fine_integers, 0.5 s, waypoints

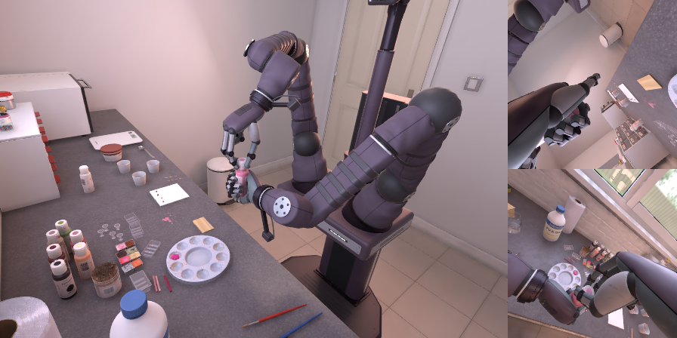R 518 -21 261, 1 -1 -100, 99 -15 1, 0, tips 37 37 136, 23 58 143, 4 42 137, -9 36 57, -23 35 52. L 571 -70 166, 65 -75 -9, 76 64 12, 0, tips 73 -108 89, 22 -29 64, 6 -25 55, -11 -23 52, -26 -27 67. Camera 910 514 594, -56 -68 -47, -79 61 5
51832,-2054,26094,23671,20413,-49,0,3679,3662,13611,2276,5750,14293,410,4224,13706,-890,3644,5744,-2338,3532,5221,57102,-6957,16595,8009,14942,-5535,0,7280,-10814,8925,2157,-2858,6358,559,-2526,5516,-1060,-2296,5221,-2625,-2657,6651

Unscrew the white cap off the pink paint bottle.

51770,-1834,25803,24190,19896,20,0,1854,3939,13720,2307,4906,13894,542,4957,13880,-890,3244,6644,-2238,3232,5921,57096,-7101,16273,8013,14775,-5535,0,7128,-10903,8924,2223,-3292,5954,543,-3103,5466,-1085,-2618,4828,-2571,-2841,6346
